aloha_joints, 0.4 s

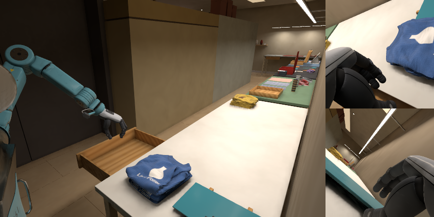R joints 25 42 -27 95 -30 -7 73, 635 -263 835, 73 22 -64, 61 19 77, 32, tips 15 24 124, 21 70 125, 4 70 125. L joints -13 147 15 121 90 -20 57, 516 237 995, 1 -1 -100, -97 26 -1, 34, tips 15 -22 124, 21 -72 125, 4 -72 125. Torso joints 229. Base. Camera 291 -551 1413, 50 80 -34, 85 -53 -1
[-0.227, 2.562, 0.257, 2.118, 1.574, -0.349, 0.990, 0.36, 0.015, -0.022, 0.124, 0.021, -0.072, 0.125, 0.004, -0.072, 0.125, 0.433, 0.732, -0.468, 1.662, -0.524, -0.116, 1.281, 0.33, 0.015, 0.024, 0.124, 0.021, 0.070, 0.125, 0.004, 0.070, 0.125, 0.229, 0.000, 0.000, 0.000]

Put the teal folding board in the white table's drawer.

[-0.228, 2.561, 0.257, 2.117, 1.574, -0.348, 0.990, 0.36, 0.016, -0.022, 0.124, 0.021, -0.072, 0.125, 0.004, -0.072, 0.125, 0.499, 0.706, -0.508, 1.602, -0.514, -0.111, 1.273, 0.33, 0.015, 0.023, 0.124, 0.021, 0.071, 0.125, 0.004, 0.071, 0.125, 0.229, 0.000, 0.000, 0.000]
